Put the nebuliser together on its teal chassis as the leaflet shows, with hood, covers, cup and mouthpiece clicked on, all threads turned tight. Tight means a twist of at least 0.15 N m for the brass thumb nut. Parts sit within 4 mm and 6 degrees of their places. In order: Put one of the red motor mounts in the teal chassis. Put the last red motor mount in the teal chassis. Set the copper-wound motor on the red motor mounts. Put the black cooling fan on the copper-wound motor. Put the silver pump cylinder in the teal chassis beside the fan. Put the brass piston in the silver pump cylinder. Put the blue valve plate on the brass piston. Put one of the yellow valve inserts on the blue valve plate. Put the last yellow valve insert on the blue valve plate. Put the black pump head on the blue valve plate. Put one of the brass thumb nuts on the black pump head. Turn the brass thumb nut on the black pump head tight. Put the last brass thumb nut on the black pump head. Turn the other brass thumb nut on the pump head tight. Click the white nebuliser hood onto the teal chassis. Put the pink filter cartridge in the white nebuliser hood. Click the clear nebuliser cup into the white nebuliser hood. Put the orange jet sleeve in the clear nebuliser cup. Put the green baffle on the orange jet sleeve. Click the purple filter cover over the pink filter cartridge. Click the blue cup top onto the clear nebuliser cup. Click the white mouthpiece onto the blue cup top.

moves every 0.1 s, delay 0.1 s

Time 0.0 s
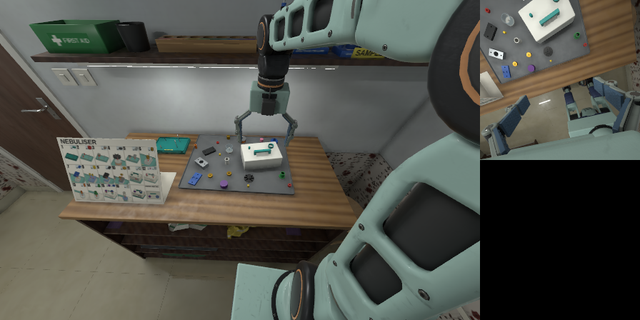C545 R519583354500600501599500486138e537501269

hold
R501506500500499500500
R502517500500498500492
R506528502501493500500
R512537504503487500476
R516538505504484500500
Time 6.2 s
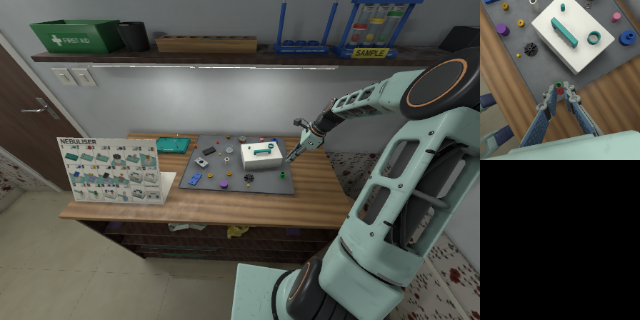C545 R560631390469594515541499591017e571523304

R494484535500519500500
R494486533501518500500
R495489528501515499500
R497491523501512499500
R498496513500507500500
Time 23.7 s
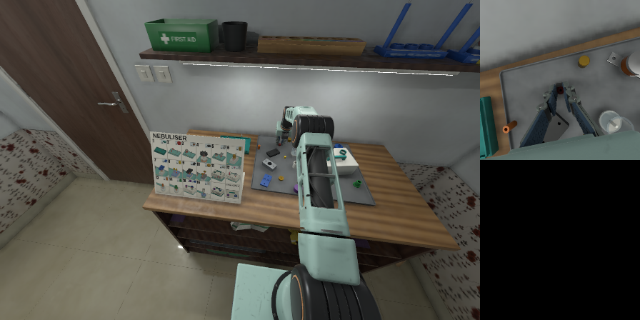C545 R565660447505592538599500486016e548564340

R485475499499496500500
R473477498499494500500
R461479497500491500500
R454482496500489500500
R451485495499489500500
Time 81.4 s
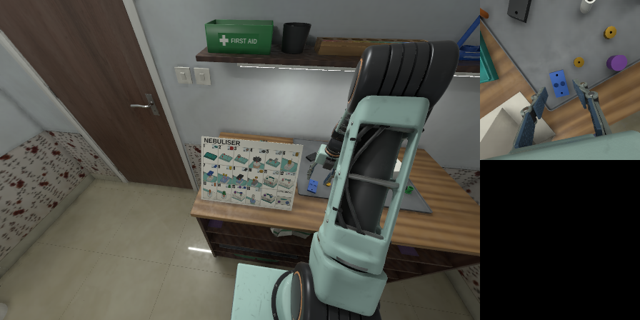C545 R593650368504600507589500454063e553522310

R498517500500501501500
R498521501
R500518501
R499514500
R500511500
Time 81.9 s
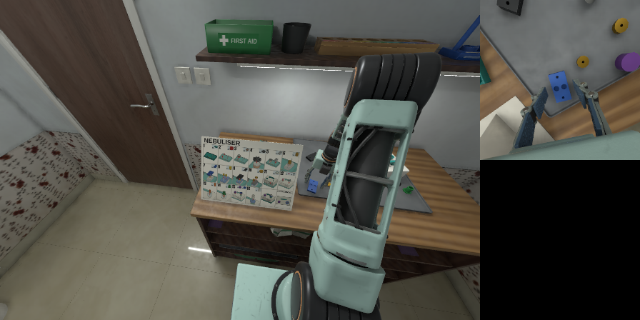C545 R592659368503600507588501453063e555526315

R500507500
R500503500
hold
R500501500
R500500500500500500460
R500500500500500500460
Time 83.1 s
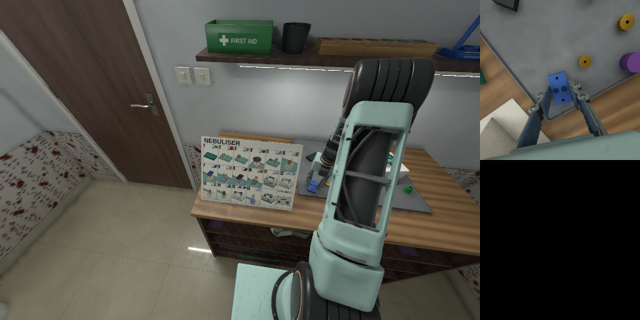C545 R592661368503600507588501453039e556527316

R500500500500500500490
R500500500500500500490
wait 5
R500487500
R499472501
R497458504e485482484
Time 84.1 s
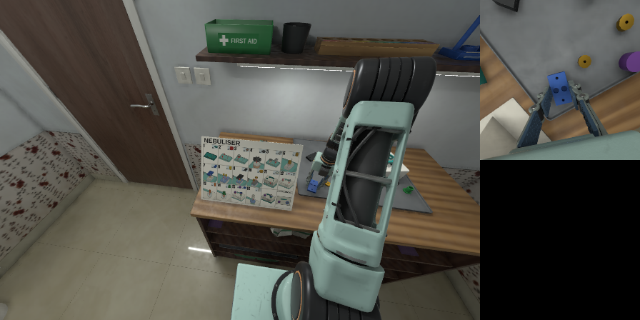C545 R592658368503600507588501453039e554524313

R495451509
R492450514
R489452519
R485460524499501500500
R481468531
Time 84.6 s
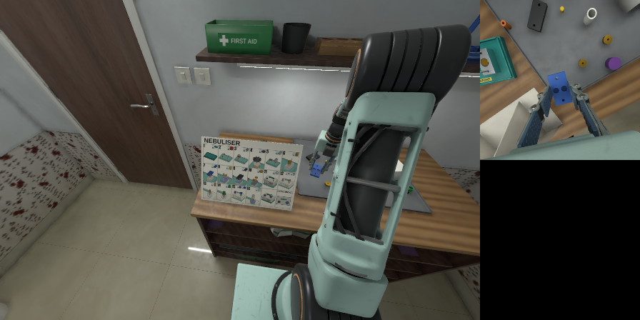C545 R587631375503600507588501453039e546517306

R477484537500501500500
R474497541500501500500
R471507544500501500500
R471513544501501500500
R472517543501502500500
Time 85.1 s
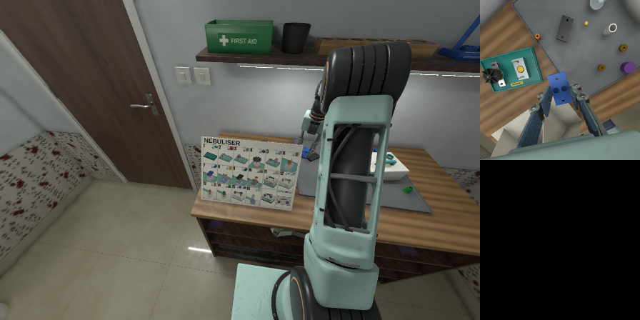C545 R574627397503600505587500451039e542527318

R472518543
R472518543501501500500
R474516540501501501500
R481515529
R489515517
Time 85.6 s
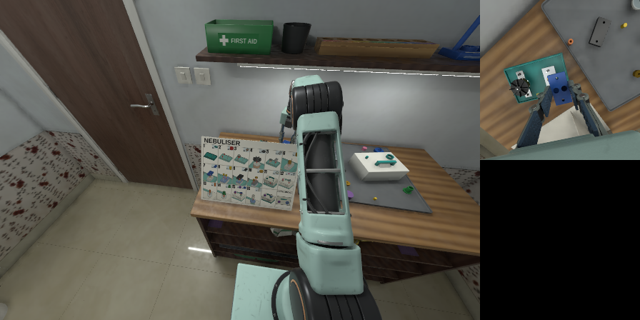C545 R560636419503600505586500449039e539547333

R495509508
hold
hold
hold
hold
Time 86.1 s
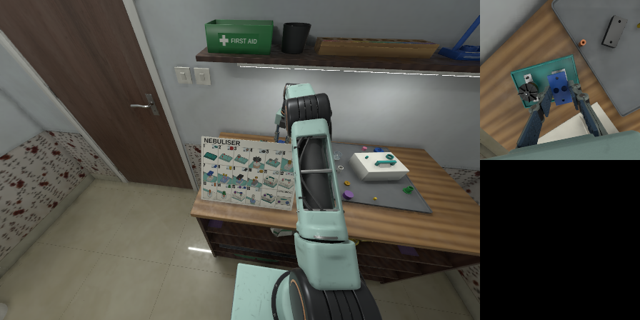C545 R558639422502600506586501449039e538549335

hold
hold
R501499500
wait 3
R500504500
R501507499500500499500
R501507499
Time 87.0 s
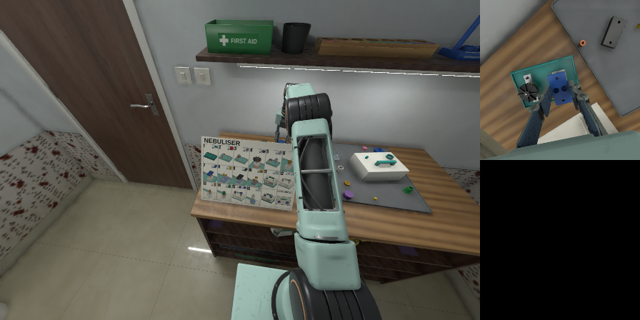C545 R558640422502600506586501449039e538550335

R500505500
R500505500
R500505500
R500504500
R500503500
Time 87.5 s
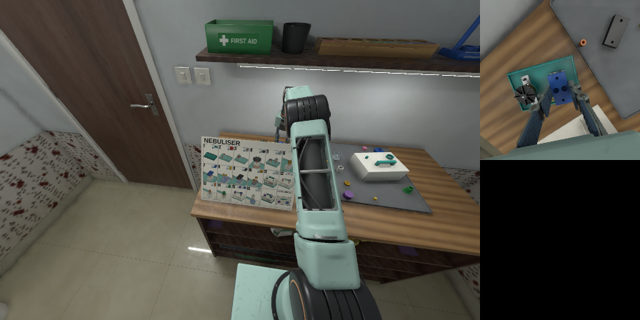C545 R558643422503600506586500449039e538551335

R500502500
hold
hold
hold
R500506500
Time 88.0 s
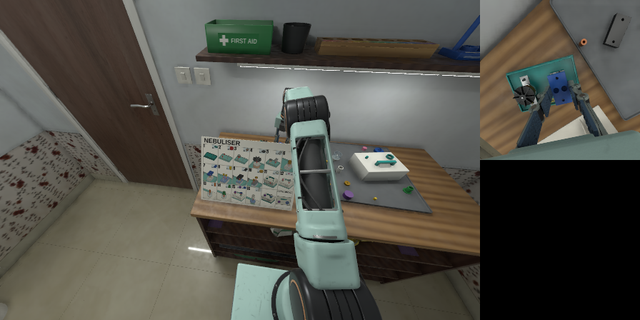C545 R558644422503600506586500449039e538551336

R500513500
R499517500
R500515500
R500509500501500500500
R500504499501500500511
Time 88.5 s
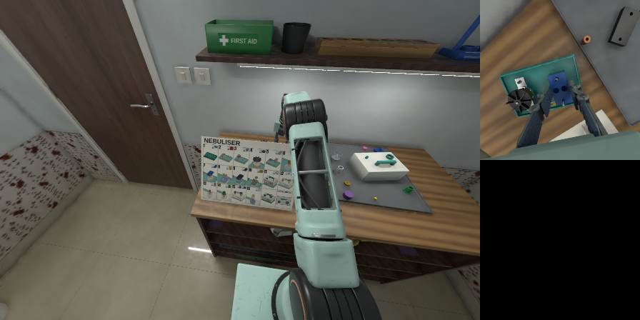C545 R558651422503600506586500449039e538553337

hold
hold
hold
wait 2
R500490501
R501479501
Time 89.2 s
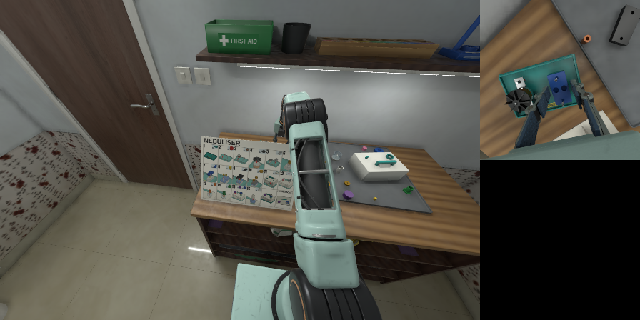C545 R558651422503600506586501449050e538552336

R503473500
R508473498500500500497
R521481496
R535488494500500500492
R544496493501499500500
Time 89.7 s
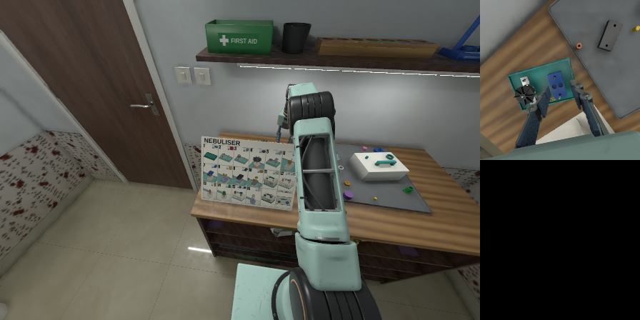C545 R563638421503600507586501449047e540548334

R548499492501499499496
R550501491501499499500
R550502491501499499496
R549504492502499499500
R549506492
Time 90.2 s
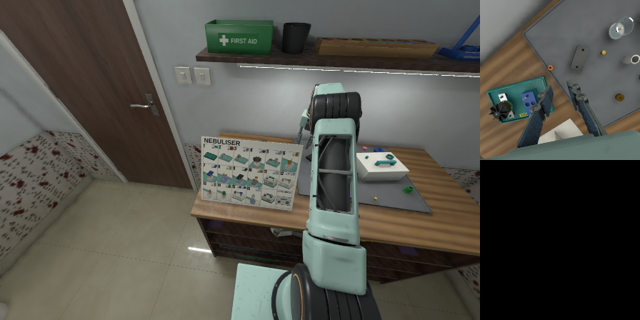C545 R591638416504599509587501451034e556548331

R550508491501499499500
R549511492501499499500
R546513493502499498500
R542517493
R531518494501500499500
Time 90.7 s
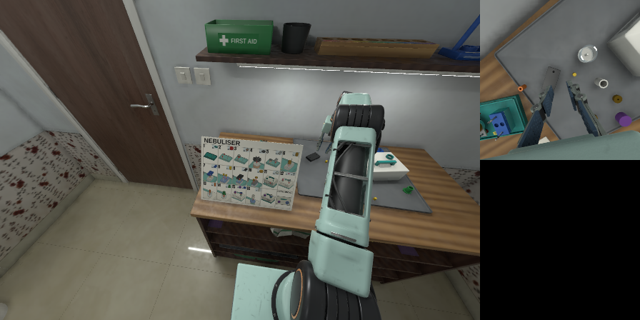C545 R618644411506599512588500452034e570556331

R519518496
R507510499
hold
hold
hold
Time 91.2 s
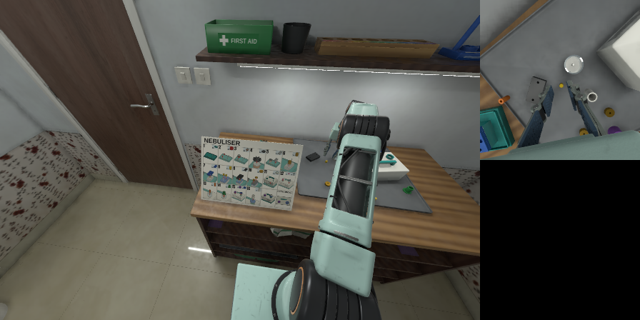C545 R625650410506599512588500452034e573559331

R501507500
R502515499501499500500
R502520499
R501518500
R499514500
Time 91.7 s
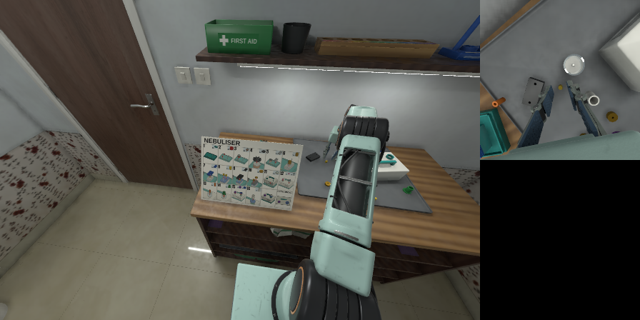C545 R626656410506599513588501453034e574562331

R499510500
R500506500
R500504500
R500502500
hold
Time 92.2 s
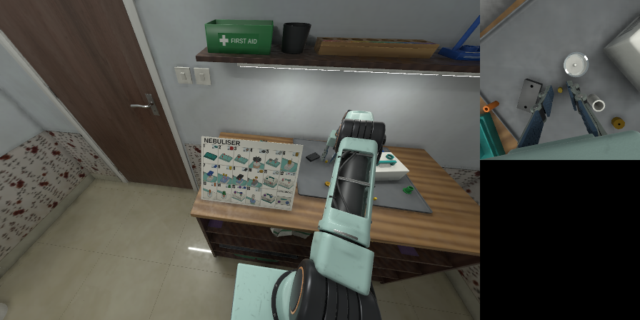C545 R626660410506599513588501453034e574563332

R500500500500500500466
hold
hold
hold
hold
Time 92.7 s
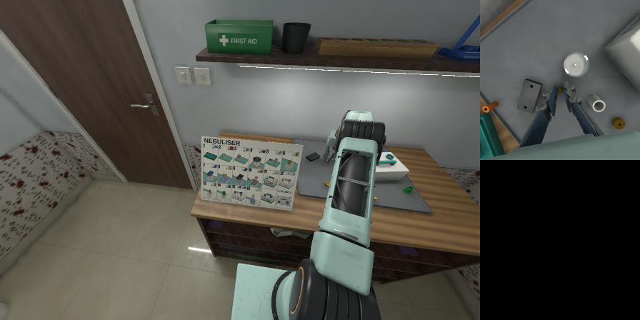C545 R626660410506599513588501453011e574563332

hold
hold
hold
R499490500e494496502
R496479501e492489500
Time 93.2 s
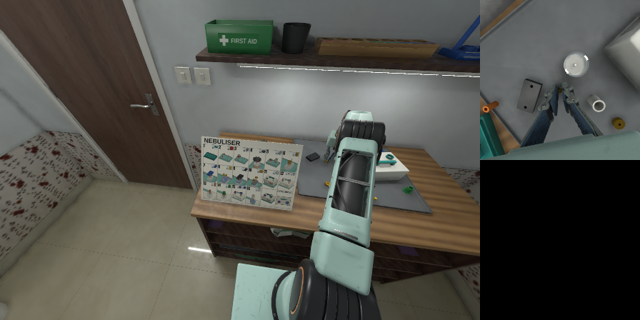C545 R625659410506599513588501453010e573563332

R484473503500498500500
R472474504499496500500
R461477507499495500500
R455480508500494500500
R452484507500493500500
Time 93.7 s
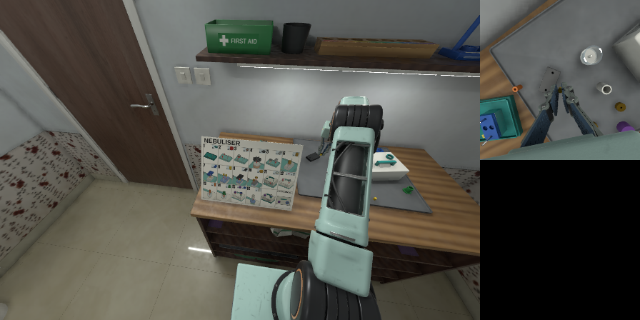C545 R609646413506599514592500460010e563550331

R450487508500493500500
R448490509499493500500
R449492509499493500500
R450494508500493501500
R449496508500493501500
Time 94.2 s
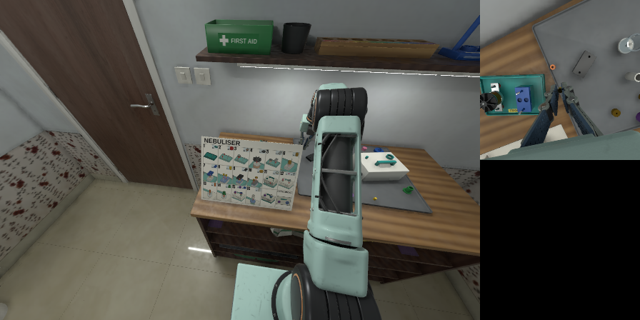C545 R581640418504599514596500473010e549543330

R451500508500494500500
R453504508500494500500
R468510505500496501500
R484515502500498501500
R494511501
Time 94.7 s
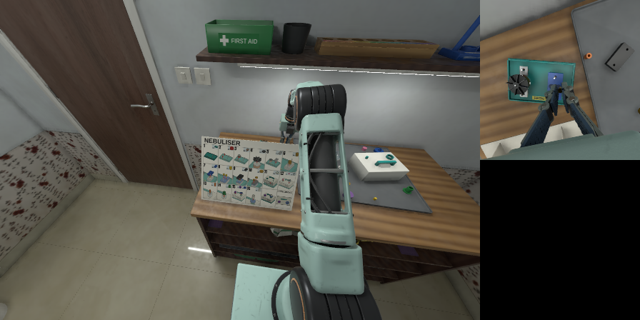C545 R561644421502599514598501481010e541543331

hold
hold
hold
R501504500
R501507501
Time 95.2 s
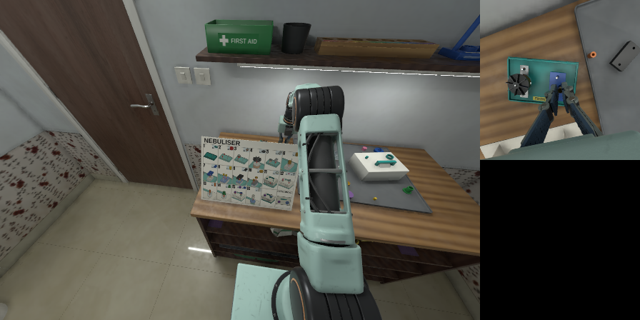C545 R560645421502599515598501481010e541544332

R500507501
R500505500
R500504499
R500504500
hold
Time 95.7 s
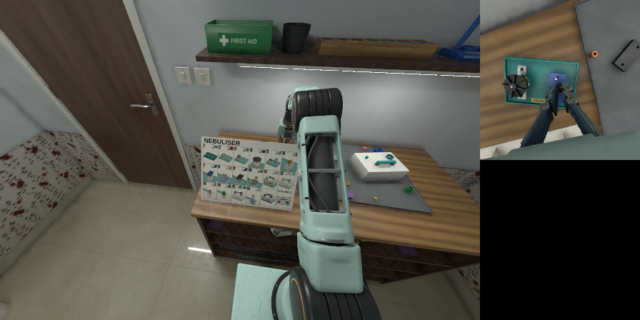C545 R560648421502599515598501481010e541545333

R500501500
hold
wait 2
R500500500500500500512
hold
hold
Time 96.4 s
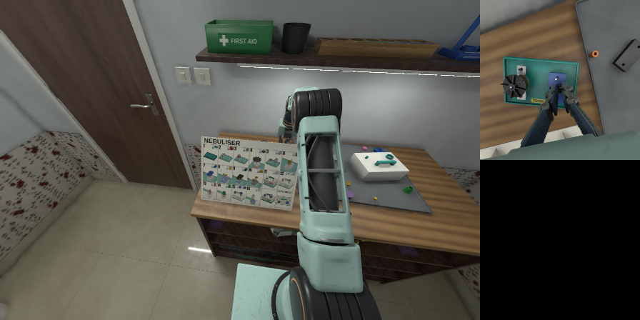C545 R560649421502599515598501481013e541545333

hold
hold
hold
R500488500
R501475500
R504469498
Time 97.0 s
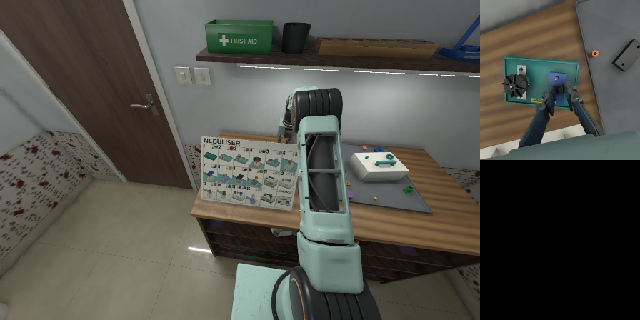C545 R560645421502599515598501481022e541543331

R510471493
R523475484
R534478476499499500503
R540484471
R543489470499499500503
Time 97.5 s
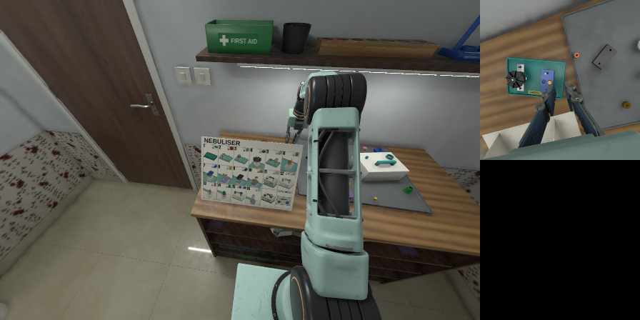C545 R572631413502599515598501482026e547532323

R545494469498499500500
R544498468
R544501468
R544502469499500500504
R544504469498499500500
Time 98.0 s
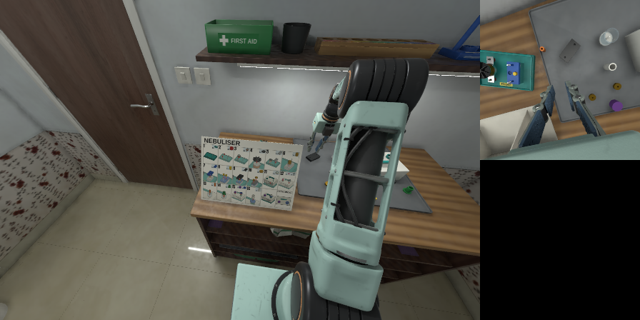C545 R596629395502599513599501483029e558526314

R545506468e518499492
R544506468499500500500
R544507468499500500500
R545508469499499500500
R544509469498499500503
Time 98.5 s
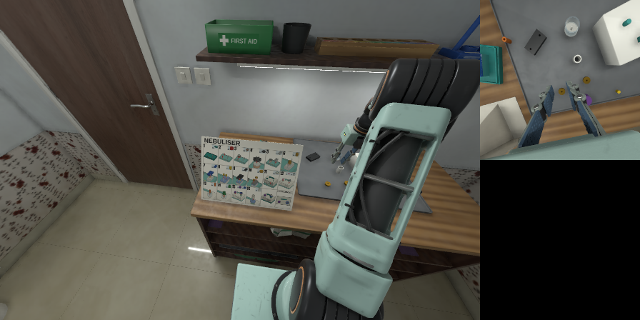C545 R621633377501599511599501484032e569527309

R544510469
R543511470
R544513468499500499500
R543515469
R541519471499499500500
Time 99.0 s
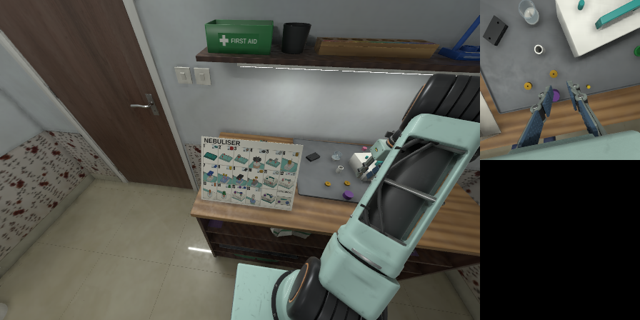C545 R645639360501600509599500485035e583532305

R538522473
R527522480
R514519490
R506511497
R502504499499500499500
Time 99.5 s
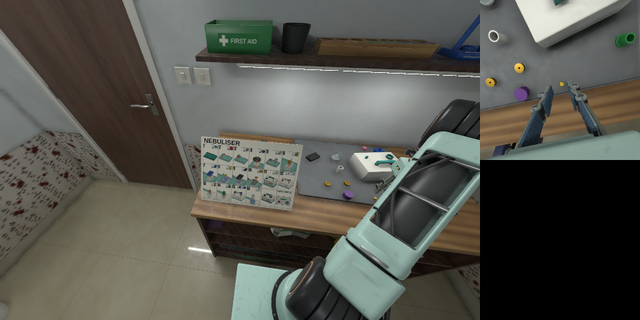C545 R660650349500600508599501486035e593540303

hold
hold
R499507500
R499515499
R499520500
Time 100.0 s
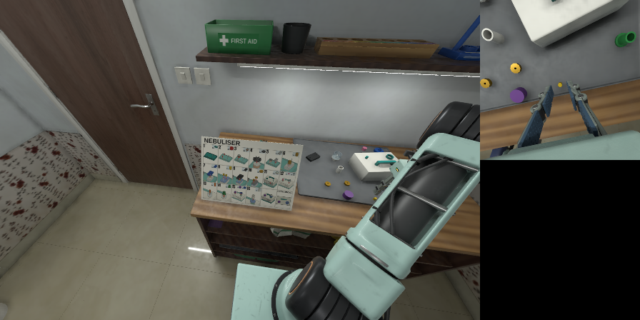C545 R660652349501600507599500486035e593541304

R500519500
R500514500
R500510500
R500506500
R500504500
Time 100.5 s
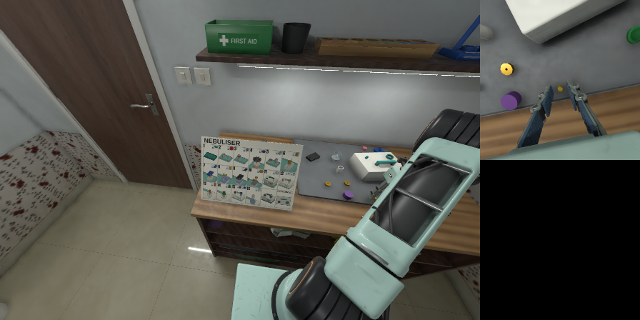C545 R660660349501600507599500486035e595545306

hold
hold
R500500500500500500465
hold
hold
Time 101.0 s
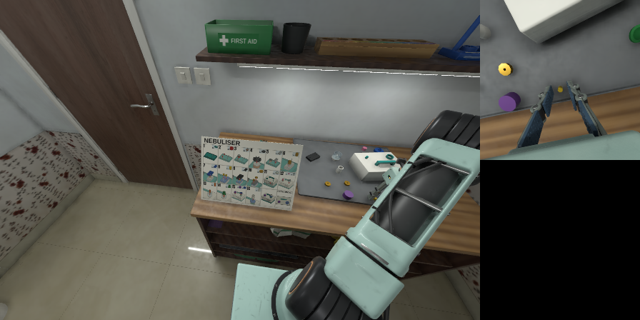C545 R660661349501600507599500486028e595545306

hold
hold
hold
hold
hold
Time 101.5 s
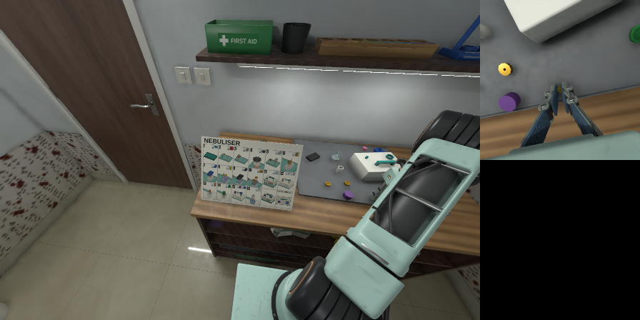C545 R660661349501600507599500486010e595545306

R499490501
R495481504500498500500
R485477510500494500500
R474480517500489500500
R466482524500485500500
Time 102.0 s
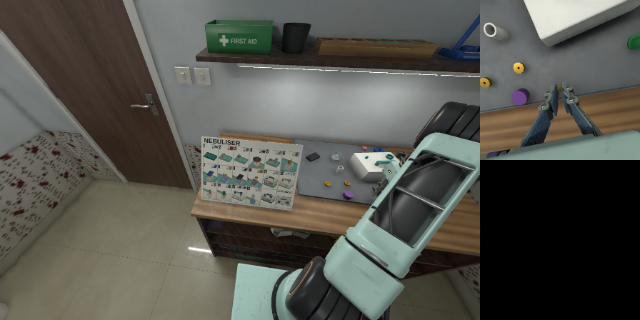C545 R653652353501600508600499495010e590539305

R460485529500483500500
R458488530499483500500e478491510
R458490529499483501500e480493510
R458491530500482501500e482494509
R458492530500482501500
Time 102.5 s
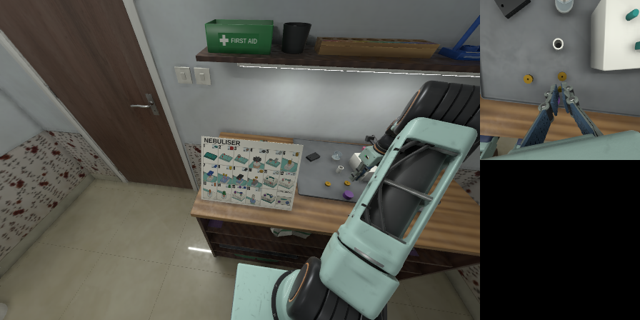C545 R631645370498600507596499528010e579533310

R457493530500482500500
R458494530500482500500
R457495530500482501500
R457495530501482501500
R458496530501482500500
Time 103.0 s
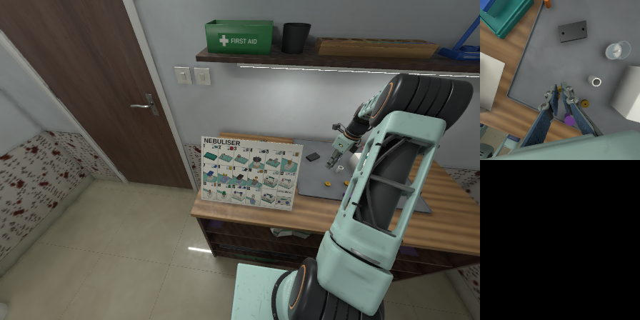C545 R607642387496600506581500559010e570533315

R457496531500482500500
R457497530500482500500
R456498530501482501500
R456498530501482500500
R457499531500482500500
